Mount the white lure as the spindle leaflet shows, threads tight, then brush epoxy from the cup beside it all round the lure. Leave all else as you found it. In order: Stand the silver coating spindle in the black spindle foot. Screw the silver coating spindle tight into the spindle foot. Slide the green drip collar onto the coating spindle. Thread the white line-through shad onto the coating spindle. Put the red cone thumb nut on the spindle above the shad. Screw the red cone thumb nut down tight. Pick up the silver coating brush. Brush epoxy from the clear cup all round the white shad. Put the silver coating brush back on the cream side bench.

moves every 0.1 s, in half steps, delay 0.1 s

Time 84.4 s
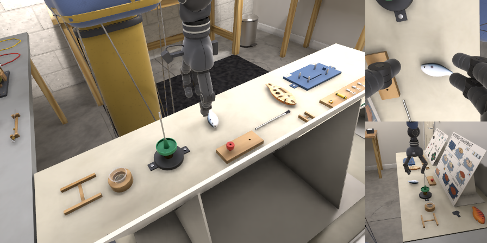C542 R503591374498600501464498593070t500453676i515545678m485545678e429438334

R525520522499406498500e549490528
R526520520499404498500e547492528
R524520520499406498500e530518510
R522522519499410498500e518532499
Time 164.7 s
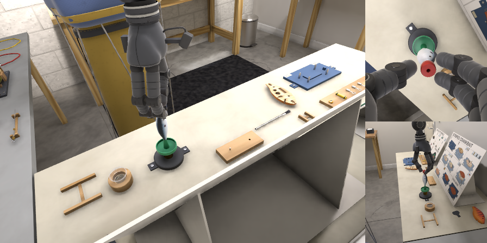C542 R479575350498600493480493402025t500476676i515522677m485523678e397425329

R501500504498500501500t500504500m500495500
R501498504500506500500t500504501i500496501m500495500
R501498504500512500500t500504501m500495500
R501498502500522500500t500505500i500496500m500498500
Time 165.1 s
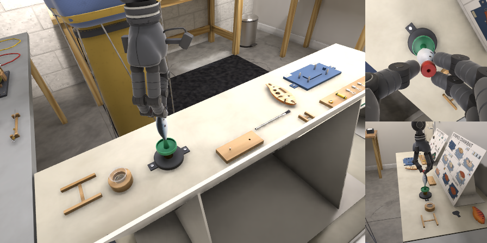C542 R479576350498600493479492402016t500480676i515519678m485518678e397425329

R502498501500544500500t500503499m500497499
R502498501500566500500t500509496i500494497m500492497
R504498501500584500500t500513494i500491496m500488495
R504498501498596501500t500515493i500490496m500487495e499526490
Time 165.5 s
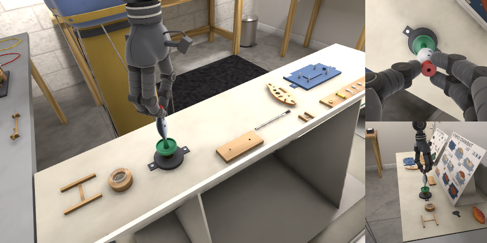C542 R479576350496600494450493414010t500483677i515515678m485516678e397428328

R502496501498600501500t500516492i500489495m500486494
R502496501498600499500t500519491i500487495m500484493e489528489
R502496499499602498500t500521490i500486494m500483493
R500496500500602500500t500518492i500488495m500485494e480530487
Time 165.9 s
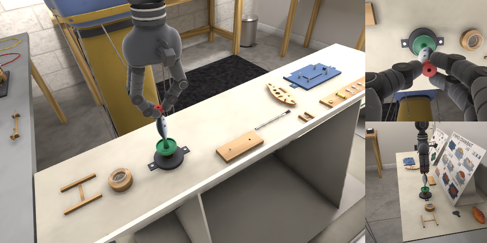C542 R479576349493600497405493469007t500485676i515514677m485515678e396434326

R500496500500600500500t500514493i500490496m500487495
R500496500498602501500t500516493
R498496501500604500500t500519491i500488495m500484493e470532488
R499496502499604498500t500522489i500486494m500482492
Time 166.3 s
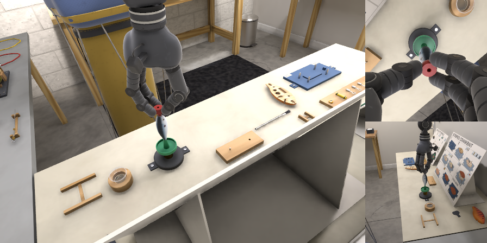C542 R479576349493600502409493541008t500484676i515514677m485515678e392440323

R499496502500602500500i500485494
R497496503500602500500e464534489
R497496505500602500500
R498496507500600500500i500487494m500483493e467530493
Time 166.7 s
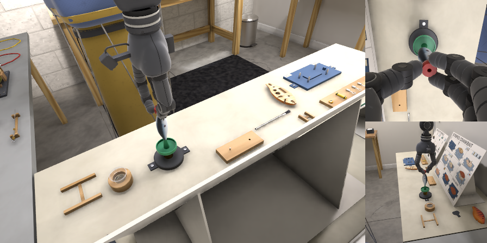C542 R479576348497600506463493592006t500484676i515512677m485515677e385447321

R502496506499598498500t500521490i500491496
R502496508498598499500t500520490i500495497m500481492e471530494
R502496508500600500500e478524496
R504498507500598500500t500519491i500496498m500481492e480524495
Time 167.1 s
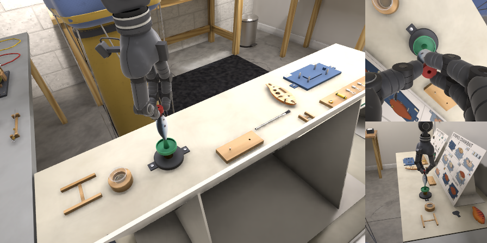C542 R478576348502600506525493597004t500485675i515507675m485517678e378453320

R504496507500596500500i500497498e480526495
R504496505499594498500e485520498
R505498505499584498500i500498499
R507496504499570498500t500520491m500477491
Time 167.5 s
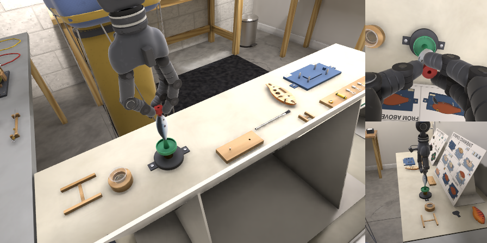C542 R477576349506600503586494550004t500485675i515505674m485518678e374456319

R507496502500560500500t500521490m500475490
R507496502500558500500t500520490i500503501e502504499
R507496502500558500500t500518491i500505502m500477490e509474504
R506496500499558498500t500517492i500507503e510468506
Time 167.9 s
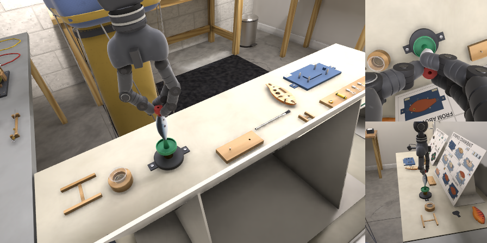C542 R477576350506600501599494510001t500486675i515501673m485518678e374459319

R506496500499558498500i500509504
R506496498500558500500i500512506
R506496498500560500500i500513506
R506498498498560501500i500515507m500474489e510504499
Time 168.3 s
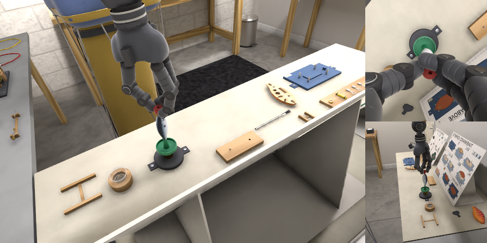C542 R477576350506600498593493465000t500486675i515498671m485520679e376455319

R505498496498560501500
R503498497498556501500i500517508
R503498497498540499500t500516493i500519509
Ri500520509
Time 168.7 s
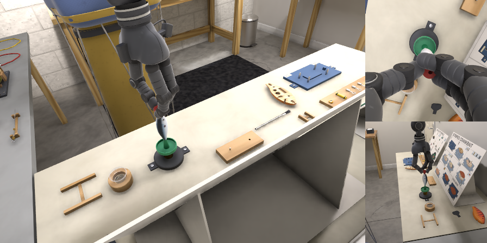C542 R478576351504600495571494430000t500487675i515497670m485519679e379456319

Rt500514494i500521510m500476490
R503500495500502500500m500478491
Rt500513494m500480491
Ri500513506m500486495
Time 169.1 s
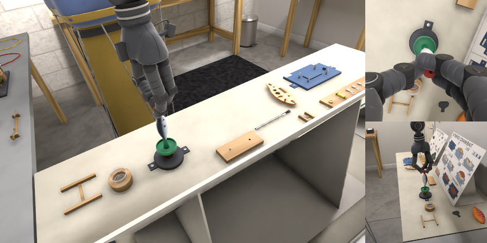C542 R478576351505600495565493425000t500487675i515496670m485519679e379457319

Rt500504499i500527511m500488496
Rt500479508i500539514m500510503
Rt500446509i500571514m500542506
Rt500435504i500581507m500564501
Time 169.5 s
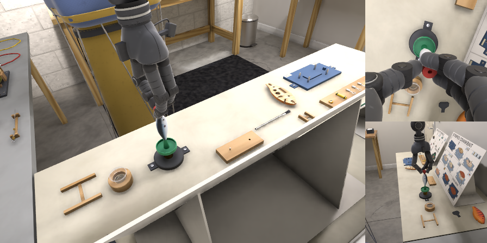C542 R478575351505600495565493424018t500476681i515509678m485524681e379457319

Rt500448495i500561495m500555496
Rt500472492i500533492m500534492
Rt500483493m500515495
hold
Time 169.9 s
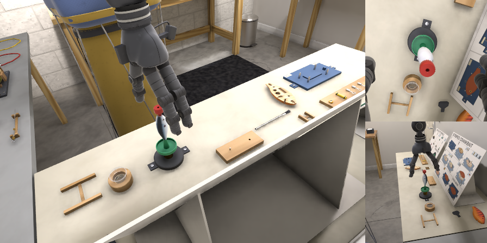C542 R478576349505600495565493424150t500414679i515587679m485586679e379457319

R501494504t500499498i500499499m500499499e501494502
R505478503500498500500t500510500i500490500m500489500e504458507
R510454506500492500500t500513500i500488500m500488500e508434512
R536458517501466502500t500512500i500489500m500489500e532448512
